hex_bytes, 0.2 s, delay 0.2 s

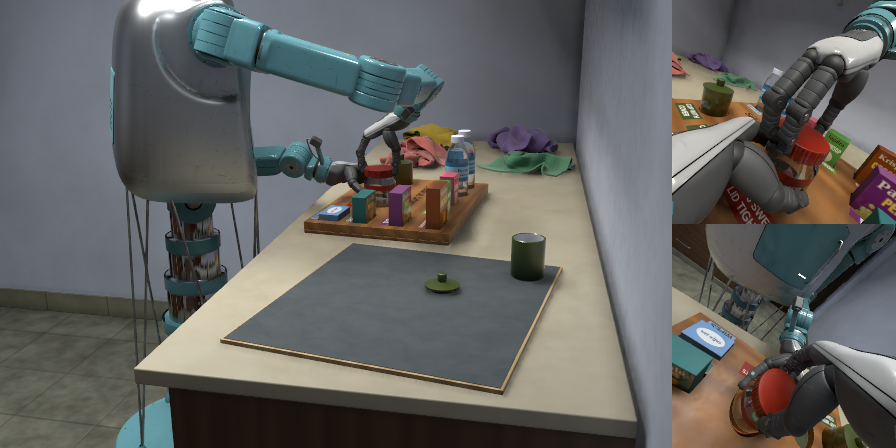R 93 375 1740, 0 100 0, -86 1 51, 60, tips 15 8 125, 24 84 126, 7 84 125. L 93 432 1735, 58 42 -70, -77 1 -63, 63, tips 15 -10 124, 21 -88 125, 4 -89 125. Base. Camera 484, -1 28 96, 100 2 0

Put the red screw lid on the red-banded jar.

7F77FF809803801C868578008008008008008008008008008008008008008008007E3800800800800800800800800800800800800
